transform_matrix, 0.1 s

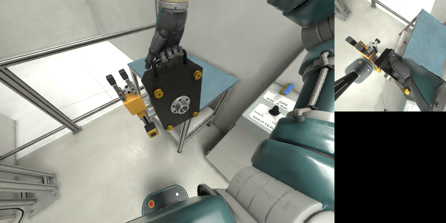R 383 -112 1237, -59 -9 -80, 78 18 -59, 0, tips 55 100 78, 23 51 64, 5 47 59, -12 45 56, -28 42 59. Base. Head -17 52. Camera 132 -26 1420, 58 -18 -79, -29 -96 0
matrix: -0.198 0.784 -0.588 0.383 0.979 0.183 -0.085 -0.112 0.041 -0.593 -0.804 1.237; gripper: 0.000; thumb: 0.055 0.100 0.078; index: 0.023 0.051 0.064; middle: 0.005 0.047 0.059; ring: -0.012 0.045 0.056; little: -0.028 0.042 0.059
base: 0.000 0.000 0.000
head: -0.295 0.908

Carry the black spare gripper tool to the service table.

matrix: -0.201 0.822 -0.532 0.386 0.979 0.184 -0.086 -0.112 0.027 -0.539 -0.842 1.250; index: 0.023 0.051 0.060; middle: 0.005 0.048 0.057; ring: -0.012 0.047 0.054; little: -0.028 0.042 0.058
base: 0.036 0.010 -0.037
